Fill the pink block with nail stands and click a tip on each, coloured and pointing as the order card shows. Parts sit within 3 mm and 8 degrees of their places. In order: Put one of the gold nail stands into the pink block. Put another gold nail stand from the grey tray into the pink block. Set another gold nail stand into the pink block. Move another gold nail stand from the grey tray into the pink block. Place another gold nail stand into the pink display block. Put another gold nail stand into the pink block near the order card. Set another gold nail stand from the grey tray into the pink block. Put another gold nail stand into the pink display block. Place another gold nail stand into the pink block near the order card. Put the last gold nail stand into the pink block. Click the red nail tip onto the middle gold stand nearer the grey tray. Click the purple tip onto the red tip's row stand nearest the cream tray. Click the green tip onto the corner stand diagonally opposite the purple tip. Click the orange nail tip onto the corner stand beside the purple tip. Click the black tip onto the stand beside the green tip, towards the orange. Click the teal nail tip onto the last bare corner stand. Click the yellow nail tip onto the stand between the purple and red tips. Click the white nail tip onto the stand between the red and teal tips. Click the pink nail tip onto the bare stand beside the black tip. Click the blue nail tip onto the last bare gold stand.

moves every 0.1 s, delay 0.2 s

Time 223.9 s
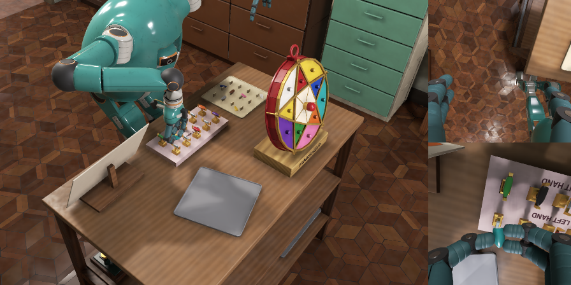C543 R471750524500600500548500588009t500485630i512512630m488511631e396684520 L552718694501600500450500413126t500575645i512426647m488426647e520679759

R500505500500507500500
hold
hold
hold
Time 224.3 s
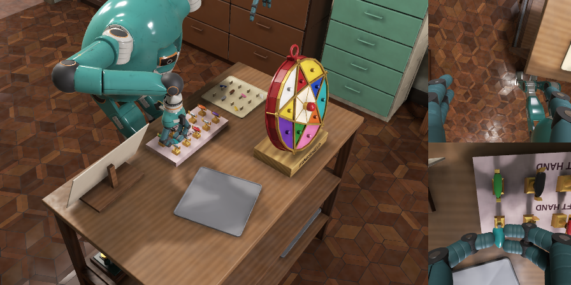C543 R470753524500600500563501578009t500485630i512512630m488511631e397684519 L552718694501600500450501413126t500575645i512426647m488426647e520679759

R501503501t500506496i500495498m500498499
R501505501500499500500t500507495i500494497m500497498
R500505500
R499505500t500507496i500493497m500496499
R499505500
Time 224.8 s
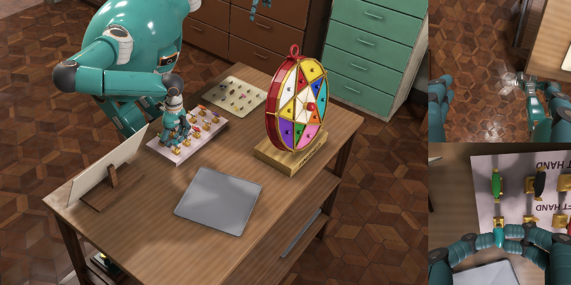C543 R471754525500600499562501579009t500486630i512513630m488511631e397684519 L552718694501600500450501413126t500575645i512426647m488426647e520679759

R500504500
R500503500
hold
hold
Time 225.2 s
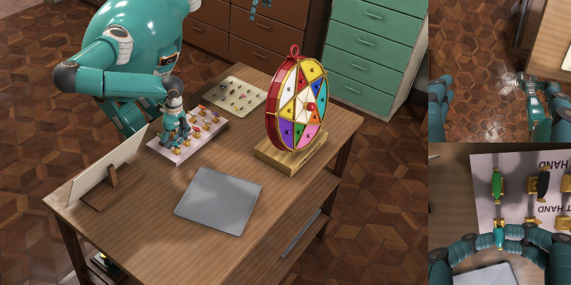C543 R471756525500600499562501579009t500486630i512512630m488511631e397685519 L552718695501600500450500413126t500575645i512426647m488426647e520679759

Rt500511493i500490495m500493496
Rt500514491i500488493m500490495
hold
Rt500515491i500487493
hold
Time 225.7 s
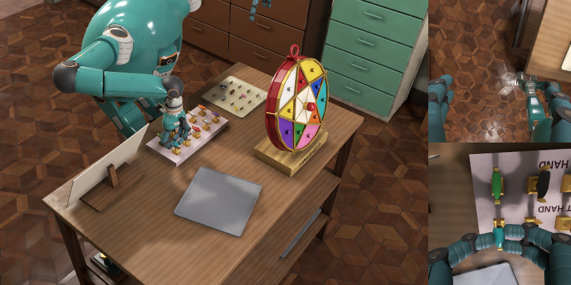C543 R471756525500600499562501579009t500486630i512512630m488511631e397685519 L552718695501600500450500413126t500575645i512426647m488426647e520679759

hold
R500503500
R500504500
R500505500
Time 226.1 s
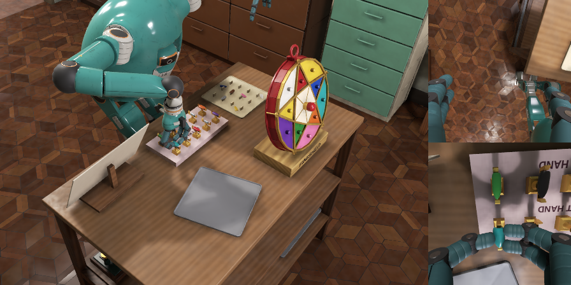C543 R471756525500600499562501579008t500486630i512512630m488510631e397685519 L552718695501600500450500413126t500575645i512426647m488426647e520679759

R500506500
R499506499
R499507499
R499508499
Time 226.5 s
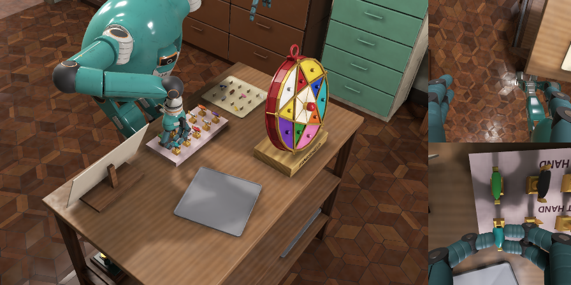C543 R471756525500600499562500579008t500486630i512512629m488510631e397685519 L552718695501600500450500413126t500575645i512426647m488426647e520679759

R499509499
R499510499
R499509499
R499510499t500515489i500489496m500492497
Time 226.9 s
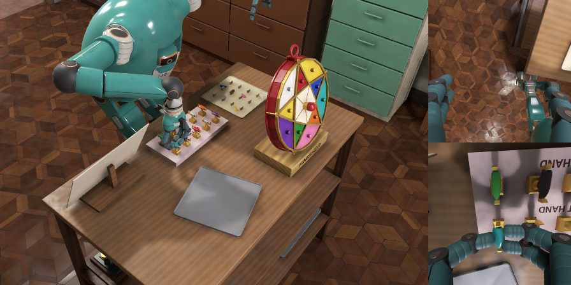C543 R471757525500600499562500579008t500485631i512512628m488509630e397685519 L552718695501600500450500413126t500575645i512426647m488426647e520679759

R499511499
Rt500515490m500490495
hold
hold
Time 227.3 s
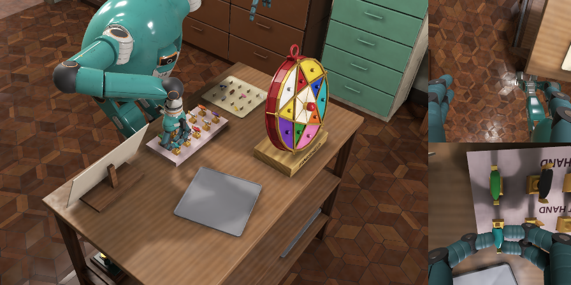C543 R471757525500600499562500579008t500485630i512511627m488509629e397685519 L552718695501600500450500413126t500575645i512426647m488426647e520679759

Rt500519487i500487496m500488494
Rt500520486i500486496
hold
Rm500488493
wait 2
R498510499
R498512499
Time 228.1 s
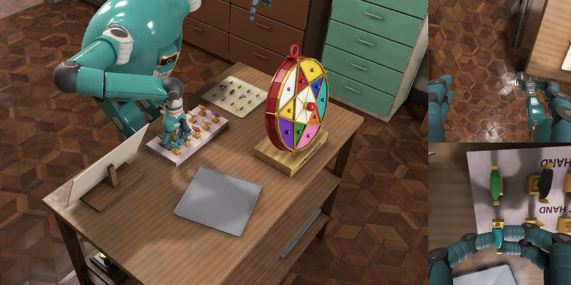C543 R471758525500600499562501579008t500485631i512511627m488508629e397685519 L552718695501600500450500413126t500575645i512426647m488426647e520679759

R498513499
R498514499
R498514498
R498514498
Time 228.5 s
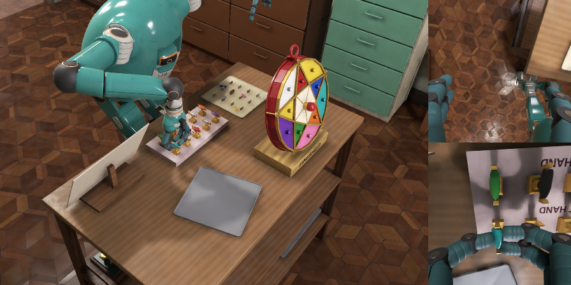C543 R471758525501600499562501579007t500485631i512510625m488507627e397685519 L552718695501600500450500413126t500575645i512426647m488426647e520679759

R498514498
Rt500519486i500492502m500491498
Ri500499506
hold
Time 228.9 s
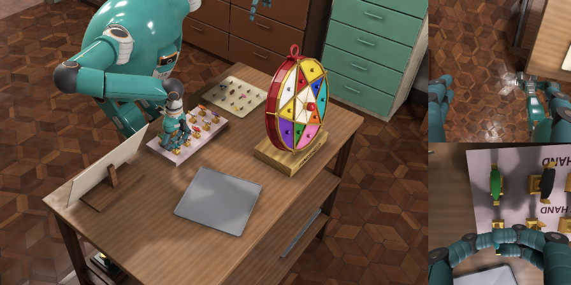C543 R471758525500600499562501579001t500486630i512500619m488506625e397685519 L551718695501600500450500413126t500575645i512426647m488426647e520679759

hold
R498509499
R498506499
hold
hold
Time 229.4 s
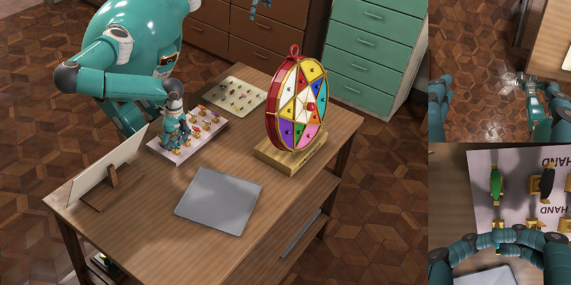C543 R471758525500600499562501579000t500486631i512501620m488507625e397685519 L552718695501600500450500413126t500575645i512426647m488426647e520679759

hold
R499505499
R499504499t500514489i500501506m500493499
R499503500t500512491i500503506m500495500
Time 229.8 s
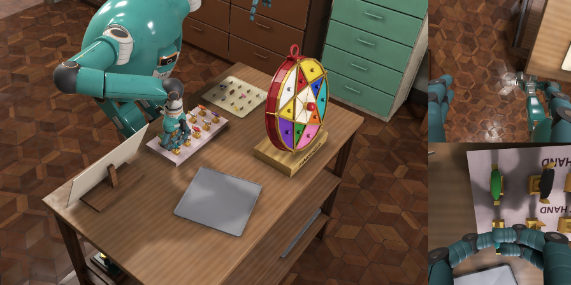C543 R471758525500600499562501579001t500486631i512501621m488507626e397685519 L552718695501600500450500413126t500575645i512426647m488426647e520679759

Rt500510492i500504506m500496500
R499502499t500509493i500504506m500497501
Rt500508494
Ri500504505m500497501
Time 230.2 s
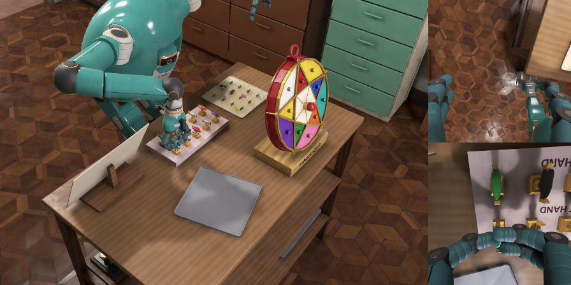C543 R471757524500600499562500579001t500486631i512502623m488508627e397685519 L552718695501600500450500413126t500575645i512426647m488426647e520679759

R499503500t500507494m500498500
Rt500507495
Rt500506495i500504504
hold
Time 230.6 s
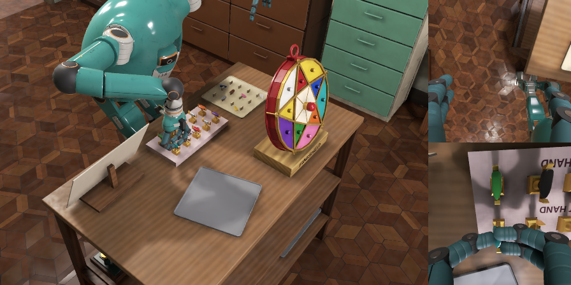C543 R471757524500600500562500579002t500486631i512502623m488508627e397685519 L552718695501600500450500413126t500575645i512426647m488426647e520679759

R499503499
R499502499t500505496
R499502499i500503503
R498502498t500503498
Rt500502499i500504503m500498500
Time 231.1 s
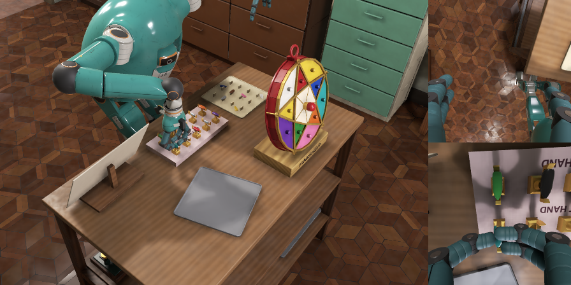C543 R470757524500600500562500579002t500487630i512503624m488509628e397685519 L552718695501600500450500413126t500575645i512426647m488426647e520679759

R499501499
hold
R499502499t500502500i500502503m500497500
hold
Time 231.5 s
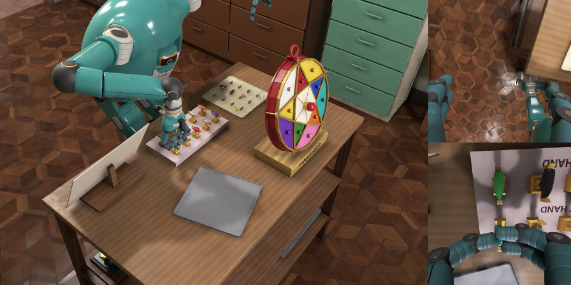C543 R470757524500600500562500579002t500488630i512505625m488509629e397685519 L552718695501600500450500413126t500575645i512426647m488426647e520679759

Ri500501502
Rt500502499
hold
R500500500m500497499
hold
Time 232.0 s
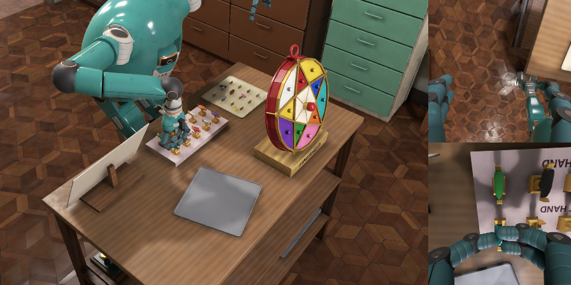C543 R470757524500600500562500579002t500488630i512505625m488509629e396685519 L552718695501600500450500413126t500575645i512426647m488426647e520679759

Rt500502499i500500501m500496498
Ri500499500
hold
Rt500501500m500498499
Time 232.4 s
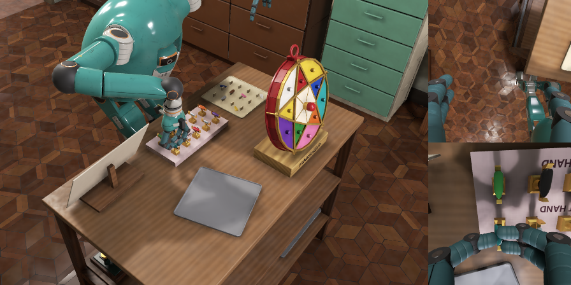C543 R470757524500600499562501579001t500488630i512504626m488508629e397685519 L552718695501600500450500413126t500575645i512426647m488426647e520679759

Rt500499500i500501500m500501500
Rt500498500i500503500m500502500
Rt500496500i500504500m500504500
Rt500495500i500505501m500505500
Ri500508503m500505501
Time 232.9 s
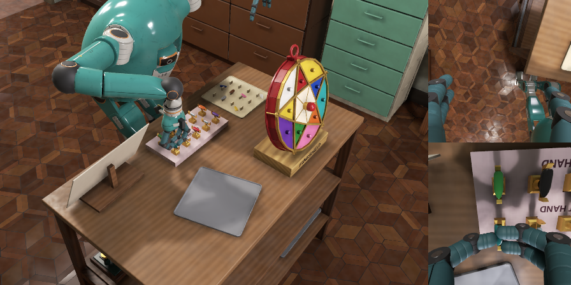C543 R470757524500600500562501579003t500487630i512505625m488509629e397685519 L552718695501600500450501413126t500575645i512426647m488426647e520679759

Ri500510505m500504501
Ri500509505
Ri500509506
Ri500509506
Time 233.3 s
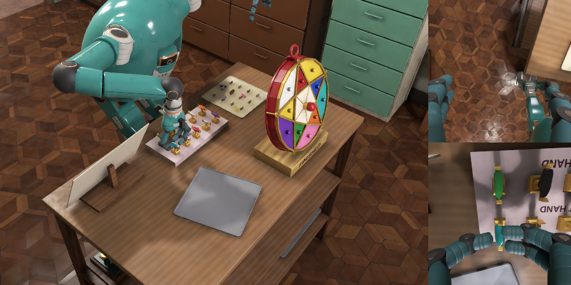C543 R470756524500600500562500579014t500483630i512513627m488515630e397685519 L552718695501600500450500413126t500575645i512426647m488426647e520679759

R500503499i500508506
R499504499i500508506
Ri500508506
R499503500i500508507
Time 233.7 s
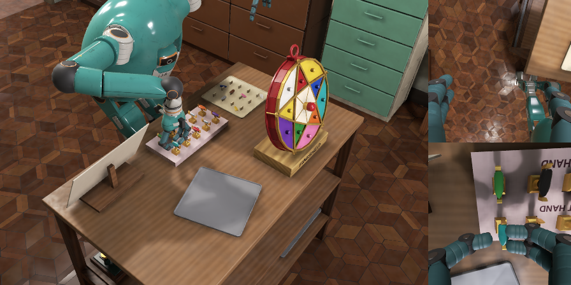C543 R470756524500600500562500579016t500482630i512515628m488515630e396685519 L552718695501600500450500413126t500575645i512426647m488426647e520679759

hold
R500502500i500507507
hold
hold
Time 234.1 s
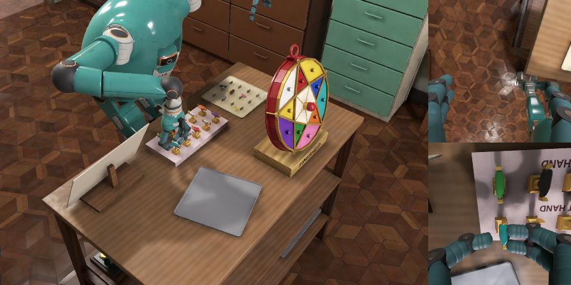C543 R470756524500600500562500579017t500482630i512517630m488516631e396685519 L552718695501600500450500413126t500575645i512426647m488426647e520679759

Ri500497498
Rt500499500i500496496m500502500
R499500501502500498500i500496496
R498500501506500496500
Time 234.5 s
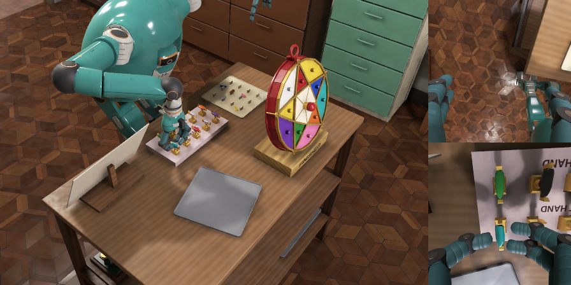C543 R470756524500600500562500579019t500482630i512520633m488516630e396685519 L552718695501600500450501413126t500575645i512426647m488426647e520679759

R498501500508500494500
R500501500509500493500
R501502500509500493500
R500504500507500495500
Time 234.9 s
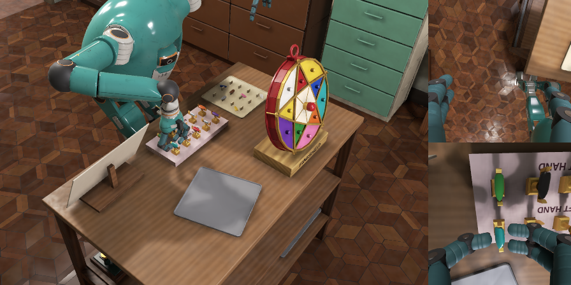C543 R470757524508599510561487578019t500482630i512518631m488518631e392684521 L552718694501600500450500413126t500575645i512426647m488426647e520679759

R500505501504500497500
R501504501
R501503500
R500502500
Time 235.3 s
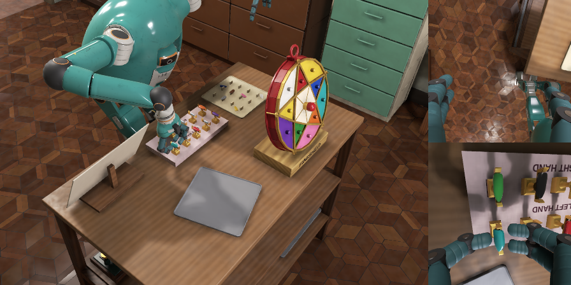C543 R470758525513598517560478577019t500482630i512518631m488518631e390684522 L552718694501600500450500413126t500575645i512426647m488426647e520679759

R500501500
hold
hold
R500500501
R501500502
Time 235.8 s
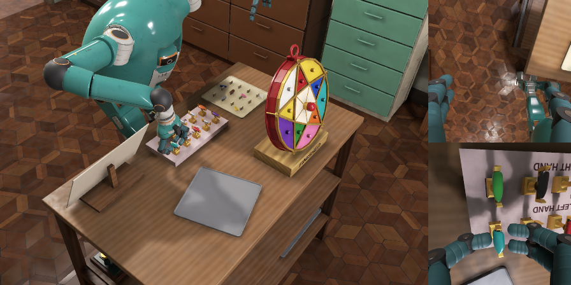C543 R470759525513598517561478577019t500482630i512518631m488518631e390684522 L552718695501600500450501413126t500575645i512426647m488426647e520679759

hold
R501499501
R501498500
R500497500
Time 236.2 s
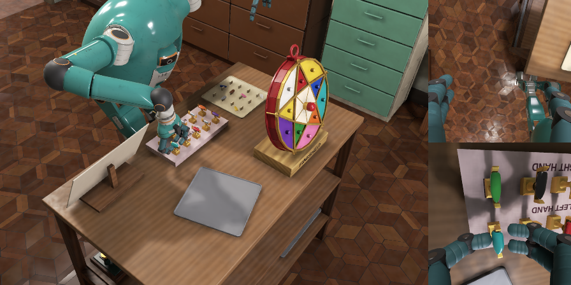C543 R471759525513598517561479577019t500482630i512518631m488518631e390684522 L552718694501600500450501413126t500575645i512426647m488426647e520679759

R500497500
R500497500
R500497500
R500497500
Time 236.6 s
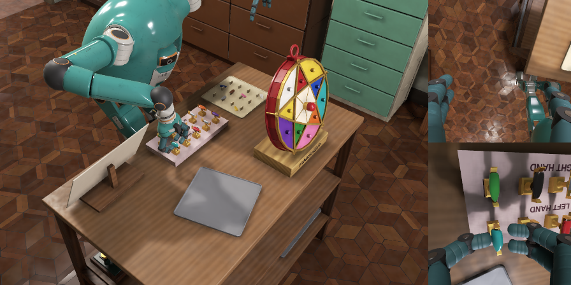C543 R471757525513598517560479577019t500482630i512518631m488518631e390684522 L552718694501600500450501413126t500575645i512426647m488426647e520679759

hold
hold
hold
R499500499
R498500497
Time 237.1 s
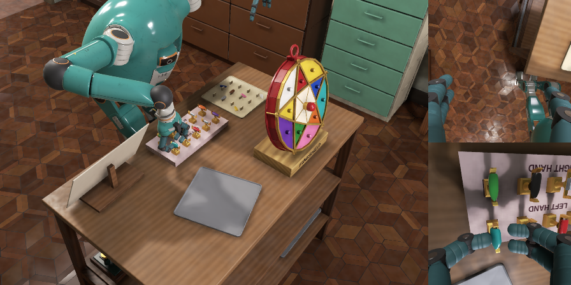C543 R471757525513598517561479577019t500482630i512518631m488518631e390684522 L552718694501600500450501413126t500575645i512426647m488426647e520679759

R497502498501500499500
R498504499502500498500
R499505500503500498500
R499506500503500498500
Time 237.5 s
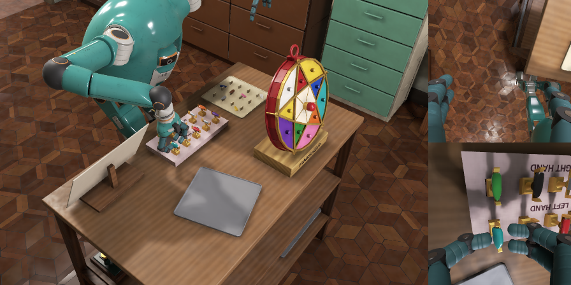C543 R470757525514597518560477576019t500482630i512518631m488518631e389683522 L552718694501600500450500413126t500575645i512426647m488426647e520679759

R500505501503500498500
R501504502
R502502502501500499500
R502501503
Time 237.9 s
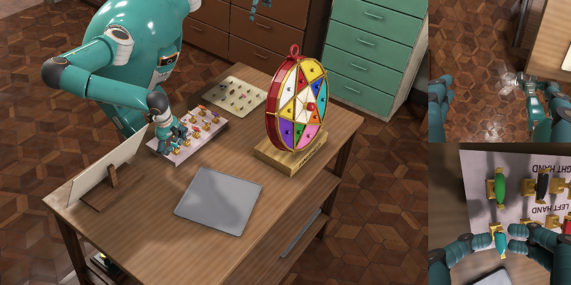C543 R470760525517596522560472575019t500482630i512518631m488518631e388683522 L552718694501600500450501413126t500575645i512426647m488426647e520679759

R501500502
R501499502
R500498501
R500497500
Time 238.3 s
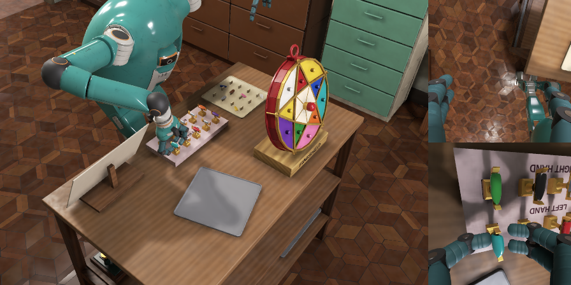C543 R470760526518596522559471575019t500482630i512518631m488518631e388684522 L552718695501600500450501413126t500575645i512426647m488426647e520679759

R500497500
R500497500
R500497500
R500497500
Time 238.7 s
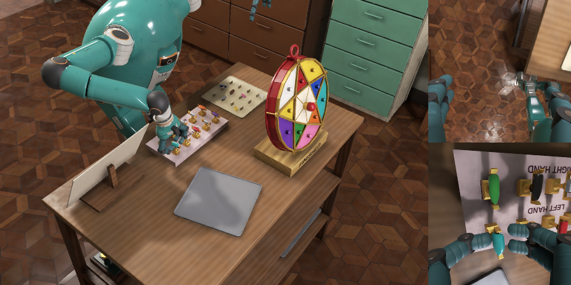C543 R470759526518596522559471575019t500482630i512518631m488518631e388683522 L552718694501600500450501413126t500575645i512426647m488426647e520679759

hold
R500499500
hold
hold
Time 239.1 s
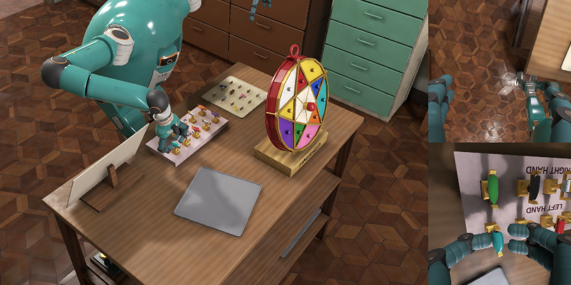C543 R470758526518596522559471575019t500482630i512518631m488518631e388683523 L552718694501600500450501413126t500575645i512426647m488426647e520679759

R499500498
R498499497
R499498497
R500498496
hold
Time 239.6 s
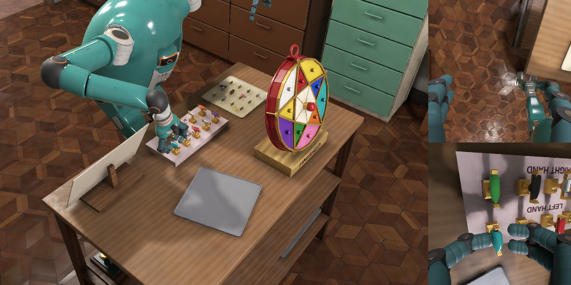C543 R470757525518596522559471575019t500482630i512518631m488518631e387683523 L552718694501600500450501413126t500575645i512426647m488426647e520679759

hold
R500500500
hold
Rt500504500i500495500m500496500
Rt500505500m500495500
Ri500494500m500495500
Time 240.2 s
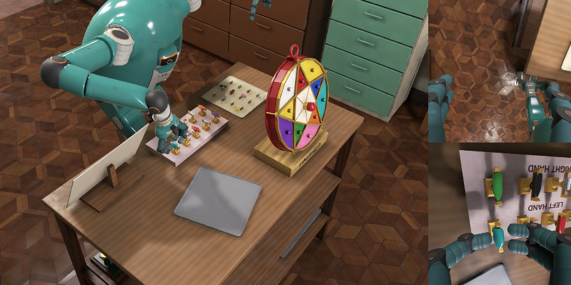C543 R470757524518596522559471575015t500483630i512516631m488516631e388683523 L552718694501600500450501413126t500575645i512426647m488426647e520679759

Rt500504500i500494500m500495500
Ri500494500m500495500
Rt500498499i500499499m500495500
Rt500501498i500498498m500499499
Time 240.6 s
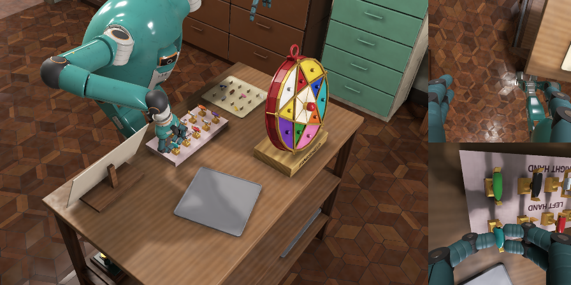C543 R470757524518596522559471575008t500486631i512511632m488511631e388683523 L552718695501600500450501413126t500575645i512426647m488426647e520679759

Rt500504497i500497497m500499498
hold
Ri500497499m500498499
Ri500498500
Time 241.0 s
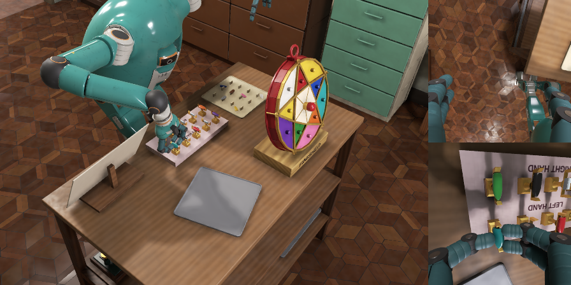C543 R470757524518596522559471575006t500487629i512510630m488511630e388683523 L552718695501600500450501413126t500575645i512426647m488426647e520679759

Rt500501500
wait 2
R500501500497500503500t500502500m500498499
R500501500493500505500
R501501501491500506500i500498500
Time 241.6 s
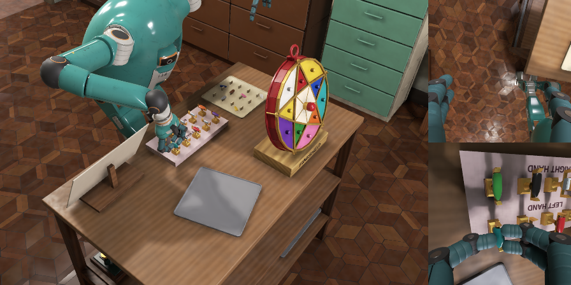C543 R470757524517596522560472575005t500488628i512510630m488510630e388683522 L552718695501600500450500413126t500575645i512426647m488426647e520679759

R501502502491500508500
R501502501490500509500
R501502501488500509500
R501502501488500508500
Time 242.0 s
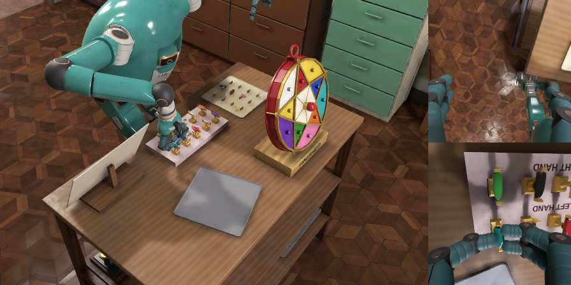C543 R470757524505600507562491578004t500488629i512509630m488510629e393684520 L552718695501600500450501413126t500575645i512426647m488426647e520679759

R501502501489500508500
R501502500489500508500
R501502500490500508500
R501502500494500505500
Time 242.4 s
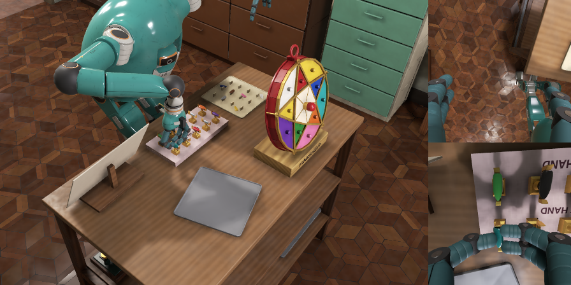C543 R470757524493599490561512578003t500488629i512508630m488509629e401686518 L552718695501600500450501413126t500575645i512426647m488426647e520679759

hold
hold
Rt500501499
R500501500t500501500
